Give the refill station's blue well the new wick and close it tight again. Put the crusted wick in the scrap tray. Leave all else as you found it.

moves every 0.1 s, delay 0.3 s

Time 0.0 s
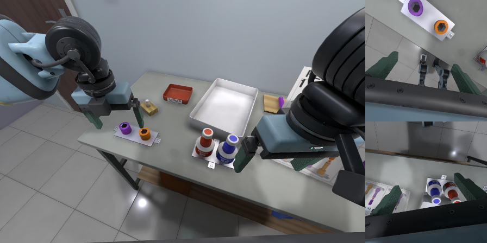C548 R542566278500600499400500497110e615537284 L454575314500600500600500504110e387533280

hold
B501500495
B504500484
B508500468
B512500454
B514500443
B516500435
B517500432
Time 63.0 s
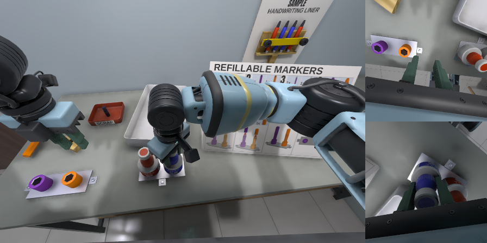C548 R491600299500600499430500429038e569546301 L431576298500600500600500504032e366534258

R499500501501554500500e499501500
R499500501501554500500
R499500501501553500500
R500500501501552500500e499502500
R500500501501548500500
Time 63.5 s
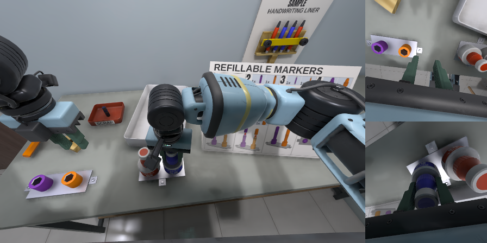C548 R491600299500600500402500521038e569548301 L431576298500600500600500504032e366534258

R500500501501541500500
R500500500501524500500
R500500500501509500500
hold
hold
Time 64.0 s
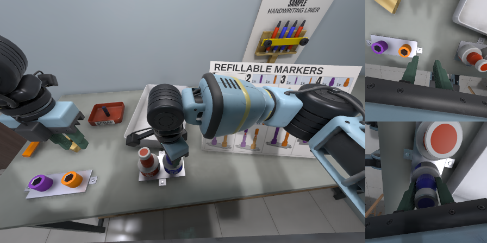C548 R491600299500600500452500588038e569549301 L431576297500600500600500504032e366534257

R500500500501495500512
R500500500501487500500
R500500500500470500500e500496500
R500500501500455500500
R500500501500449500500
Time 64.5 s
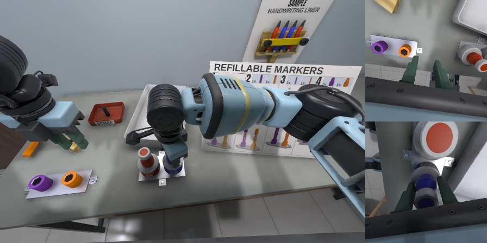C548 R491600299500600500451500587050e568550301 L431576298500600500600500504032e366534257

R500500500500447500500e500495501
R500500500500447499500
R500499500500447499500
R500499500500447500500
R500500500500447500500e501496500
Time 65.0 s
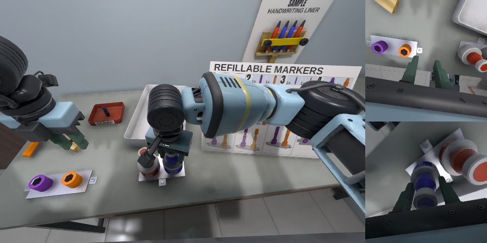C548 R491600299500600500402500518050e569547301 L431576297500600500600500504032e366534257

R500501500500447500500
R500500500500447499500
R500500500500447499500
R500500500500447499500e499497500
R500500500499448500500
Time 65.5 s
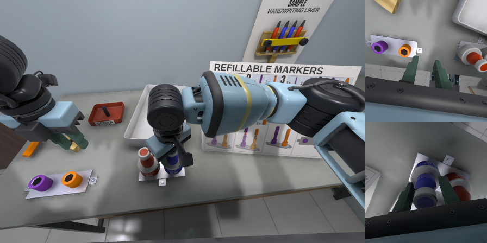C548 R491600300500600500432500426050e569546301 L431576298500600500600500504032e366534258

R500500500499447500500
R500500500500447500500e500497500
R500500500500447500500
R500500500500446499500
R500500500500446499500e499496501
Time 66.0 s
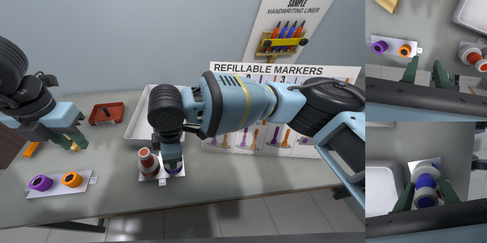C548 R491600300500600500526500403050e569546301 L431576298500600500600500504032e366534258

R500500500500447500500
R500500500500448500500
R500499500500447500500
R500500500500447500500e500497500
R500500500500447500500
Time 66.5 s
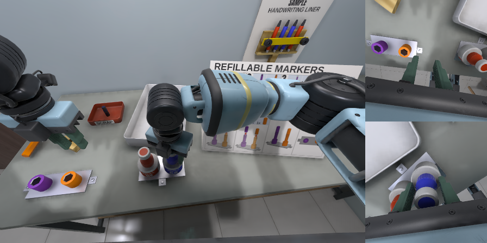C548 R491599299500600500596500471050e569544301 L431575297500600500600500504032e367534257

R500500500500447500500
R500500500500447500500e499498500
R500500500500448499500
R500500500500452499500
R500500500500460500481
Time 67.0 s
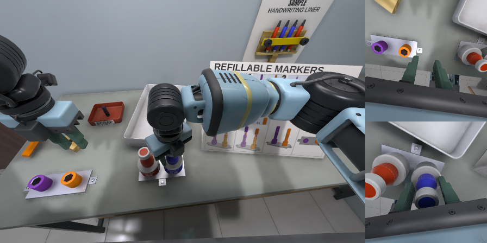C548 R491599299500600500575500566050e569543301 L431575297500600500600500504032e366534257

R500500500500481500500
R500500500500504500500
R500500500500528500500e500498500
R500500500500545500500
R500500500500552500500
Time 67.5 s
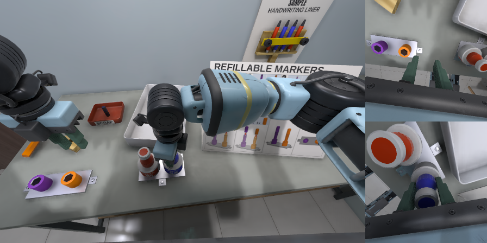C548 R491599299500600500522500598039e569543301 L431575297500600500600500504032e366534257

R500500500500553501490e500500500
R500500499500553501500
R499500499500553501500
R499500499501554501500
R499500499501550501500e500500500
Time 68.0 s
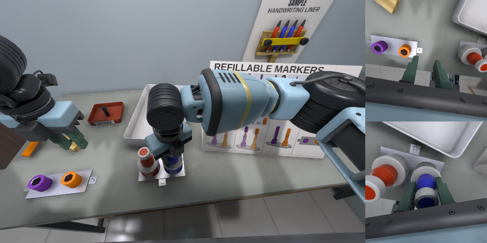C548 R491599299500600500583500555039e569543301 L431575297500600500600500504032e366534257

R499500499500537501500
R499500499500525501500
R499500499500519501500
R499500499500517501500
R499500499500517501500
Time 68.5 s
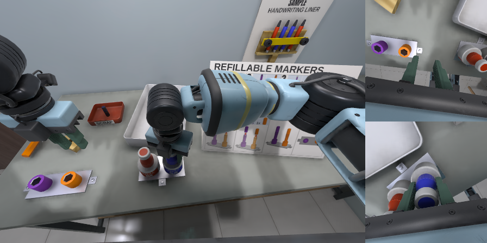C548 R491599299501600500593499464039e568543301 L431575297500600500600500504032e366534257

R499500499501520501500
R499500499501533501500e500498500
R499500499501545501500
R499500500501551501500
R500500500500487500500
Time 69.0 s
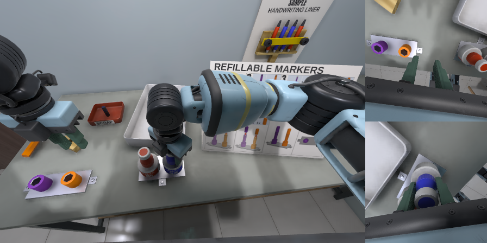C548 R491599299501600500572499431039e568544301 L431575297500600500600500504032e366534257

hold
hold
hold
hold
R500500500500509500500e501498500
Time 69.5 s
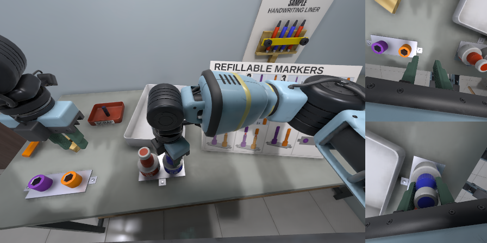C548 R491600299501600500561500420039e569545301 L431575297500600500600500504032e366534257

R500500500500518500500
R500500500500520500500
R500500500500518500500
R500500500500516500500
R500500500500514500500
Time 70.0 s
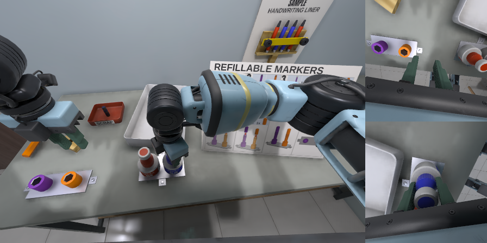C548 R491600299501600500547500412039e569545301 L431575297500600500600500504032e366534257

R500500500500511500500
R500500500500510500500e501498500
R500500500500507500500
hold
hold
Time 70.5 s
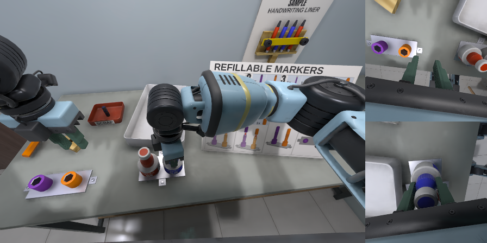C548 R491600299500600500524500403039e569545301 L431575297500600500600500504032e366534257

R500500500500505500500
R500500500500509500500
R500500500500510500500
R500500500500511500500
hold
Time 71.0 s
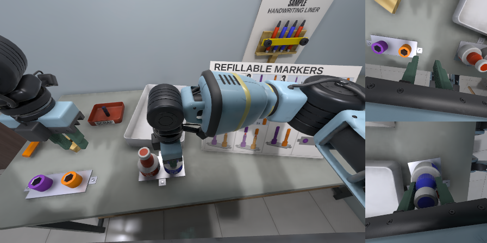C548 R491600299500600500517500401038e569545301 L431575297500600500600500504032e366534257

hold
R501500500500504500521
hold
hold
hold
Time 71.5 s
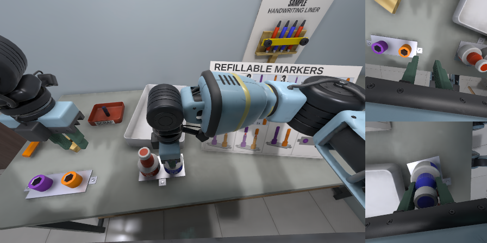C548 R491600299500600500509500400039e568545301 L431575297500600500600500504032e367534257

R500498500
R500489500
R500477500
R500468500
R500463500e499477500
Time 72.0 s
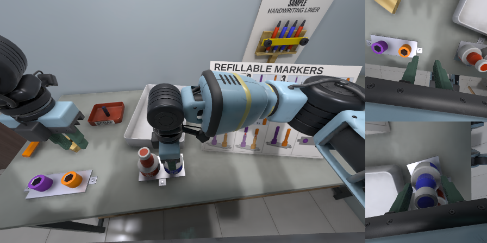C548 R491599299500600500506500400059e569545301 L431575297500600500600500504032e366534257

R504462500e503476499
R510462500e508479498
R520468500e517485497
R527474500e524489496
R524482500e521492496
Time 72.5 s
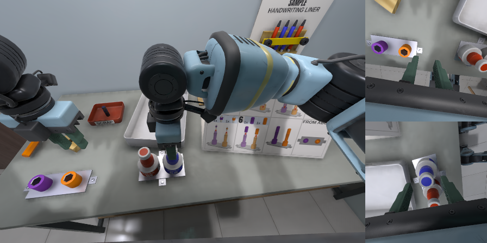C548 R492580299500600500506500400059e569535301 L431575297500600500600500504032e367534257

R516489500e515492497
R508496500e507497498
hold
hold
hold
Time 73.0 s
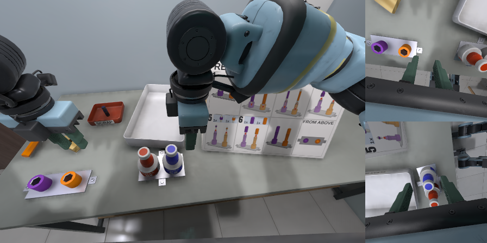C548 R503569299500600500506500400059e579528299 L431575297500600500600500504032e366534257

hold
hold
hold
hold
hold
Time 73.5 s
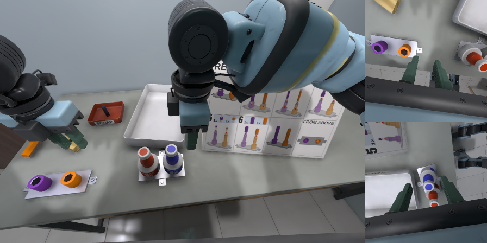C548 R503569299501600500506500400059e580528299 L431575297500600500600500504032e366534257

hold
hold
hold
hold
hold
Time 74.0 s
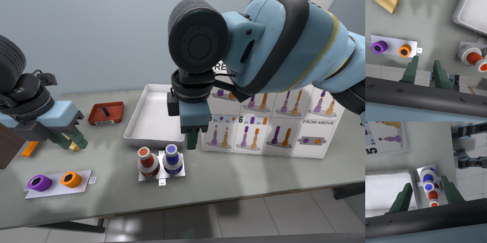C548 R503569299501600500506500400059e580528299 L431575297500600500600500504032e366534257

done
